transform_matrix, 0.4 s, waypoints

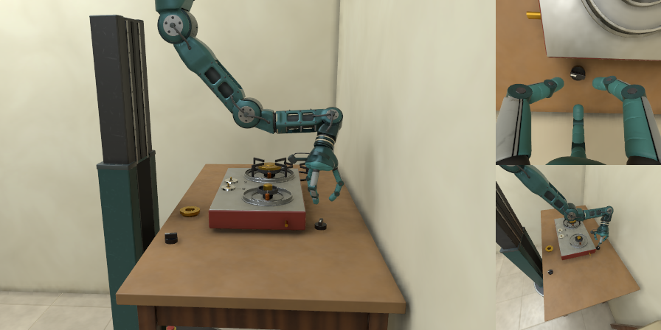R 532 -48 105, 0 0 -100, 39 92 0, 51, tips 0 -34 152, 29 17 153, -29 17 152. Base. Camera 512 -1332 527, -16 96 -24, 99 16 -1
matrix: -0.919 0.395 0.000 0.532 0.395 0.919 -0.001 -0.048 0.000 -0.001 -1.000 0.105; gripper: 0.051; thumb: 0.000 -0.034 0.152; index: 0.029 0.017 0.153; middle: -0.029 0.017 0.152
base: 0.000 0.000 0.000

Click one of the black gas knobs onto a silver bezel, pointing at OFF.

matrix: -0.924 0.383 -0.001 0.535 0.383 0.924 0.000 -0.050 0.001 0.000 -1.000 0.044
